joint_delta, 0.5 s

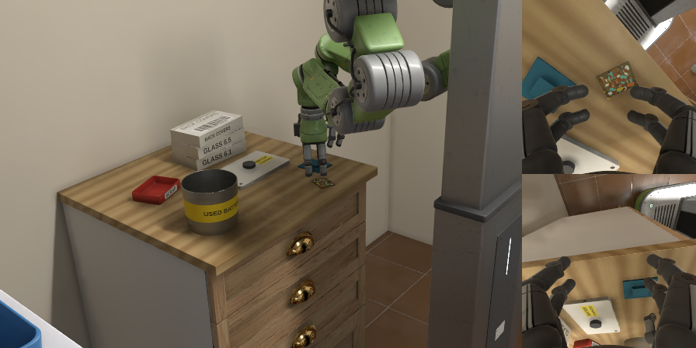R joints 0 -29 73 60 58 -128 -125, 455 -145 939, 3 20 -98, -99 12 0, 103, tips 18 -60 147, 18 59 147, -18 59 147, -18 -59 147. L joints -34 -52 96 50 40 -117 25, 337 25 924, -3 1 -100, -67 75 3, 50, tips 19 33 132, 18 -33 132, -18 -33 132, -18 33 132. Torso joints 805. Base. Camera -632 1231 1628, 63 -65 -41, -74 -67 -6

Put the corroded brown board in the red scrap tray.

R500501500500500500500501t500500500i500500500m500500500r500500500 L431462501514471554756501t500500500i500500500m500500500r500500500 B500500500
